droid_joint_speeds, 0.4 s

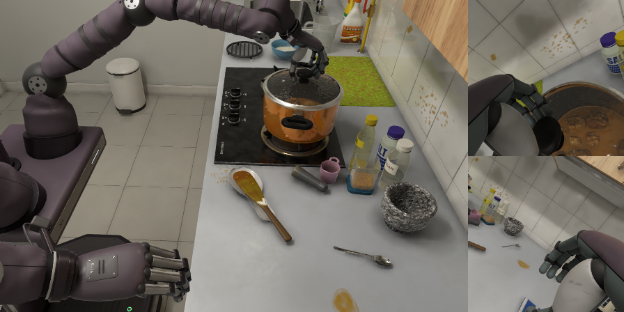R joints -4 -4 -45 127 -105 -39 58, 520 -420 233, 38 19 -90, 88 22 42, 50, tips 15 9 140, 21 74 141, 4 75 141, -13 75 136, -27 78 121. L joints 8 49 24 57 -68 52 47, 835 295 228, 5 5 -100, -95 -32 -6, 56, tips 15 -5 139, 21 -76 140, 4 -76 140, -13 -77 136, -27 -73 121. Torso joints 539. Camera 652 -721 771, -3 76 -65, 100 4 0

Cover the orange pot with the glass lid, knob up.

[0.00, 0.00, 0.00, 0.00, 0.00, 0.00, 0.00, 0.56, 0.000, 0.000, 0.000, 0.000, 0.000, 0.000, 0.000, 0.000, 0.000, 0.000, 0.000, 0.000, 0.000, 0.000, 0.000, 0.03, -0.29, 0.15, 0.21, 0.02, 0.17, 0.01, 0.20, 0.000, 0.014, 0.001, 0.000, -0.013, 0.001, -0.001, -0.021, 0.000, 0.000, -0.009, 0.005, 0.000, -0.036, -0.002, 0.000]
